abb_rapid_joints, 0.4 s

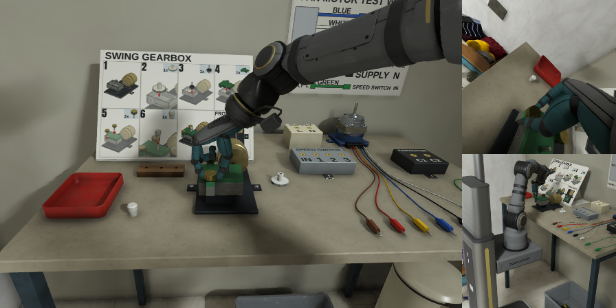R joints -25 13 9 97 32 50 -65, 395 318 938, 1 -1 -100, 14 99 -1, 9, tips 14 25 104, 13 55 105, 6 38 53. Torso joints 428. Base. Camera -33 319 1179, 90 -8 -42, -7 -100 4
MoveAbsJ [-24.6,12.5,9.3,96.8,32.4,49.6,-65.3], vmax, fine, tool0;
g_MoveTo 9.0;
Set_thumb [14.2,24.5,104.1];
Set_index [12.5,54.6,105.3];
Set_middle [5.7,37.7,52.7];
Set_torso [427.9];
Set_base [0.0,0.0,0.0];

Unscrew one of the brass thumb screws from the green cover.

MoveAbsJ [-21.9,38.4,16.7,60.3,25.3,92.6,-106.1], vmax, fine, tool0;
g_MoveTo 0.0;
Set_thumb [14.6,51.3,92.3];
Set_index [18.5,25.3,90.7];
Set_middle [5.7,37.7,52.6];
Set_base [0.2,0.2,0.0];
